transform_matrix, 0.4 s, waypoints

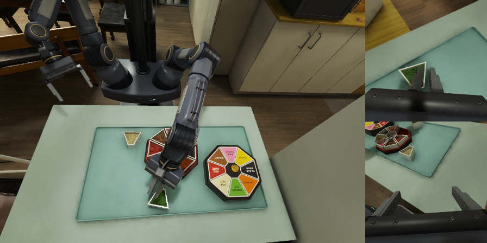R 340 -231 912, 58 45 -68, 56 -82 -7, 110. L 728 81 855, 51 -37 -78, -59 -81 0, 14. Base. Camera 841 103 1479, -53 13 -84, 7 99 10
right matrix: 0.591 0.564 0.577 0.340 0.342 -0.823 0.455 -0.231 0.731 -0.071 -0.679 0.912; gripper: 0.110
left matrix: 0.624 -0.593 0.509 0.728 -0.461 -0.806 -0.373 0.081 0.631 -0.002 -0.776 0.855; gripper: 0.014
base: 0.000 0.000 0.000

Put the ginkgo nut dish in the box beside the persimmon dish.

right matrix: 0.590 0.564 0.577 0.340 0.342 -0.823 0.454 -0.231 0.731 -0.071 -0.678 0.912
left matrix: 0.625 -0.592 0.508 0.730 -0.461 -0.806 -0.372 0.081 0.630 -0.002 -0.777 0.825
